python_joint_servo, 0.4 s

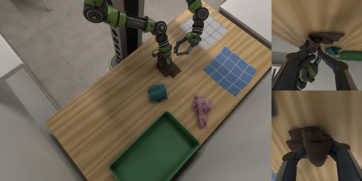R joints -49 -20 91 -55 -56 -92, 331 -81 805, 19 -4 -98, -96 20 -19, 10, tips 0 -13 143, 12 14 145, -12 15 146. L joints -7 -16 86 72 -42 153, 356 3 866, -13 -79 -60, 99 -17 0, 4, tips 0 11 146, 12 -10 147, -12 -10 147. Torso joints 784. Base. Camera 587 -572 1750, -24 23 -94, 68 73 1
right.servo_j([-0.857, -0.354, 1.583, -0.968, -0.969, -1.602])
right.gripper.move(0.010)
right.move_thumb(0.000, -0.013, 0.143)
right.move_index(0.012, 0.014, 0.145)
right.move_middle(-0.012, 0.015, 0.146)
left.servo_j([-0.127, -0.285, 1.496, 1.250, -0.740, 2.667])
left.gripper.move(0.004)
left.move_thumb(0.000, 0.011, 0.146)
left.move_index(0.012, -0.010, 0.147)
left.move_middle(-0.012, -0.010, 0.147)
torso.move(0.784)
base.move(0.000, 0.000, 0.000)

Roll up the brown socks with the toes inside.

right.servo_j([-0.699, -0.316, 1.638, -0.649, -0.973, -1.955])
right.gripper.move(0.000)
right.move_thumb(0.000, 0.008, 0.133)
right.move_index(0.012, -0.003, 0.138)
right.move_middle(-0.012, -0.003, 0.138)
left.servo_j([-0.123, -0.286, 1.496, 1.250, -0.743, 2.666])
left.move_index(0.012, -0.010, 0.146)
